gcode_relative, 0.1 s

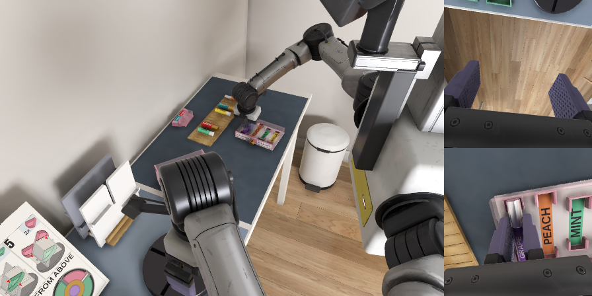R 390 -466 25, -10 -27 -96, -93 36 0, 15. L 401 299 364, 2 0 -100, -32 -95 0, 94. Base. Camera 322 538 834, 13 -72 -68, -99 -16 -1

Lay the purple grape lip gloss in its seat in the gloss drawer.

T1 G91 G1 X0.0 Y0.0 Z0.0 A0.0 B0.0 C-0.5 S30.5
